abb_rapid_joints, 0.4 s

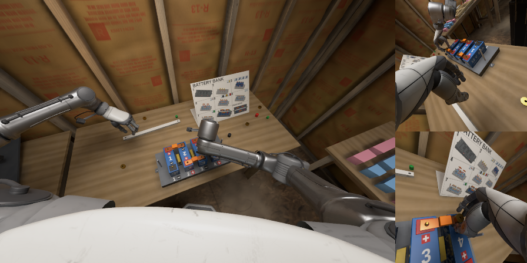R joints 36 20 -68 108 3 -98 89, 548 -13 126, 0 0 -100, 98 -21 0, 30, tips 15 29 134, 27 77 136, 6 73 134, -11 46 65. L joints 21 77 -32 109 110 -65 -67, 486 401 193, 0 0 -100, -3 100 0, 28, tips 15 -28 135, 26 -73 135, 6 -72 135, -11 -43 71. Torso joints 923. Base. Head 5 55. Camera 127 9 761, 57 5 -82, 9 -100 0
T_ROB_R: MoveAbsJ [36.1,20.4,-68.2,107.7,3.2,-98.5,89.2], vmax, fine, tool0;
T_ROB_R: g_MoveTo 29.9;
T_ROB_R: Set_thumb [15.0,28.6,133.8];
T_ROB_R: Set_index [26.5,76.8,136.0];
T_ROB_R: Set_middle [6.4,72.7,134.3];
T_ROB_R: Set_ring [-10.7,45.6,65.0];
T_ROB_L: MoveAbsJ [20.8,77.3,-31.7,108.7,109.9,-64.9,-67.1], vmax, fine, tool0;
T_ROB_L: g_MoveTo 28.3;
T_ROB_L: Set_thumb [14.8,-28.2,134.7];
T_ROB_L: Set_index [25.5,-73.1,135.3];
T_ROB_L: Set_middle [6.4,-72.3,134.8];
T_ROB_L: Set_ring [-10.7,-43.4,71.2];
Set_torso [923.4];
Set_base [0.0,0.0,0.0];
Set_head [5.3,55.1];

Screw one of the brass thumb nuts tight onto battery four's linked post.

T_ROB_R: MoveAbsJ [37.2,23.2,-68.3,110.9,5.7,-94.9,83.7], vmax, fine, tool0;
T_ROB_R: g_MoveTo 28.6;
T_ROB_R: Set_thumb [14.4,27.8,134.4];
T_ROB_R: Set_index [25.5,72.8,135.0];
T_ROB_R: Set_middle [6.7,73.1,135.0];
T_ROB_R: Set_ring [-10.6,43.1,70.8];
T_ROB_L: MoveAbsJ [20.8,77.4,-31.7,108.9,109.8,-64.8,-66.9], vmax, fine, tool0;
T_ROB_L: g_MoveTo 28.8;
T_ROB_L: Set_thumb [15.0,-28.2,134.2];
T_ROB_L: Set_middle [6.3,-72.3,134.8];
T_ROB_L: Set_ring [-10.7,-43.4,70.8];
Set_head [5.4,55.1];
